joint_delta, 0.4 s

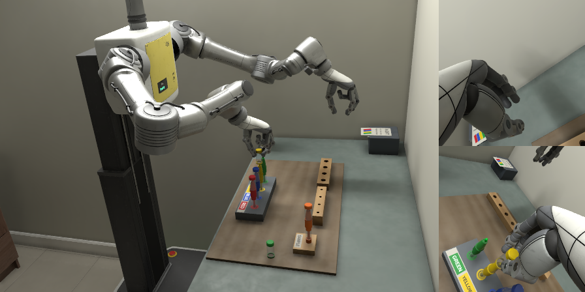R joints 55 64 -62 128 -130 63 -130, 485 -137 182, 0 0 -100, 86 51 0, 11, tips 16 37 134, 27 62 135, 7 64 135, -11 47 60. L joints 58 26 -46 94 30 -91 59, 740 61 258, 0 0 -100, -100 0 0, 28, tips 15 -29 134, 26 -72 136, 7 -73 135, -11 -44 71. Torso joints 852. Camera 770 -1354 793, -29 86 -42, 95 28 -10

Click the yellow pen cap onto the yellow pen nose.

R466481481483447480503489t501531486i496483492m499486493r500500500 L500500500500500500500501t500500500i500500500m500501499r500500500
